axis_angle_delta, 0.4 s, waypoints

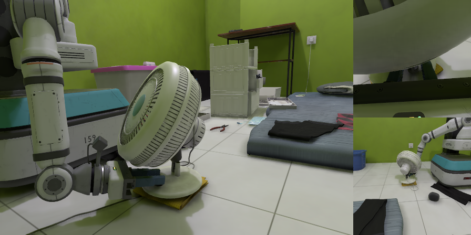R -31 -538 63, 81 -56 -18, -57 -82 -1, 31. Camera -417 -866 309, 81 55 -19, 55 -83 -5

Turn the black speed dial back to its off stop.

position: -5.0 3.7 2.3; rotation: 0.34 0.71 0.62 3.6; gripper: 7.6
